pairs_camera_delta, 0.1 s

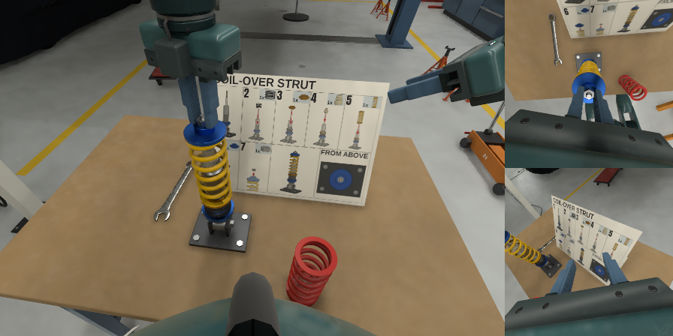R 248 -126 395, -49 3 87, 77 -45 45, 50. L -73 -77 363, 0 71 70, 90 30 -30, 19. Base. Head 0 45. Camera 521, 0 -71 -71

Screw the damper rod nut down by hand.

R: position x=+0 y=+0 z=+0 | L: position x=+0 y=+0 z=+0 rotation rx=+0.0 ry=+17.9 rz=+17.5 grip=-5
